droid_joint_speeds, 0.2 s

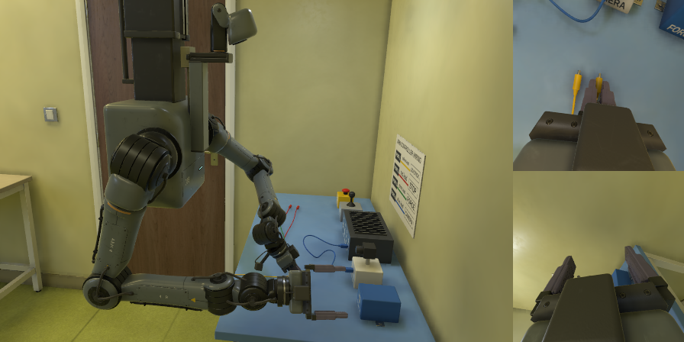R joints -24 -3 -1 121 -6 -5 60, 498 -198 202, 99 10 3, 8 -45 -89, 94. L joints 43 45 -90 117 -29 -77 127, 408 159 20, 59 11 -80, 18 -98 1, 11. Torso joints 462. Base. Camera 388 -1035 720, -11 96 -27, 99 12 2

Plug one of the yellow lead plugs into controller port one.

[0.00, 0.00, 0.00, 0.00, 0.00, 0.00, 0.00, 0.00, -0.60, 0.07, 0.93, 0.22, -0.47, -0.16, -0.18, 1.00, 0.000, 0.000, 0.000, 0.00]
